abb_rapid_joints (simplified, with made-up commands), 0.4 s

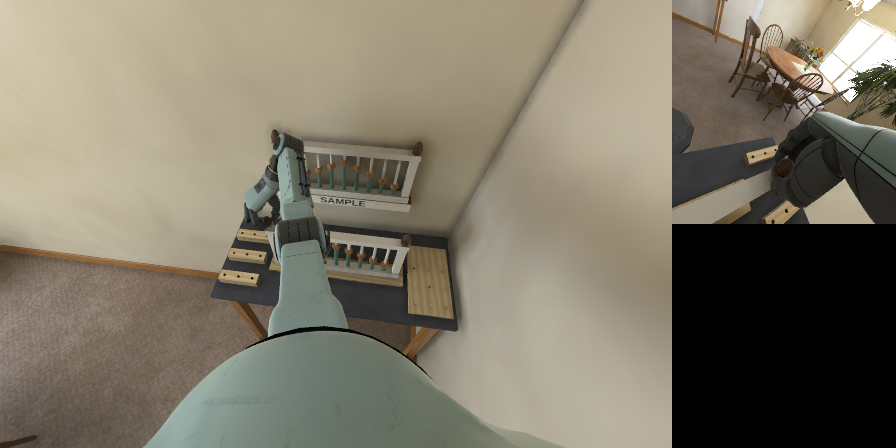R joints -1 52 41 35 -105 -105, 701 122 1076, 0 0 -100, -39 92 0, 22, tips 19 35 148, 31 75 150, 7 76 149, -14 52 68. Torso joints 830. Base. Head -9 53. Camera 104 -12 1803, 60 -10 -79, -16 -99 0
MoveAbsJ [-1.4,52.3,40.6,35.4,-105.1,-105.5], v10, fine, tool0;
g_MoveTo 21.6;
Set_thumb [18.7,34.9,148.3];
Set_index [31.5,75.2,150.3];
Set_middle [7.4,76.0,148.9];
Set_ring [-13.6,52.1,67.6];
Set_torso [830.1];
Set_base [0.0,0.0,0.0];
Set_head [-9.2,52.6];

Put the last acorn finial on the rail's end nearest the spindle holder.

MoveAbsJ [-1.3,52.8,38.5,35.1,-103.8,-106.4], v30, fine, tool0;
g_MoveTo 7.2;
Set_thumb [20.2,48.7,144.5];
Set_index [29.6,65.4,147.3];
Set_middle [7.4,71.5,147.4];
Set_ring [-13.6,52.2,67.6];
Set_base [-0.1,0.0,0.0];
Set_head [-9.1,52.6];
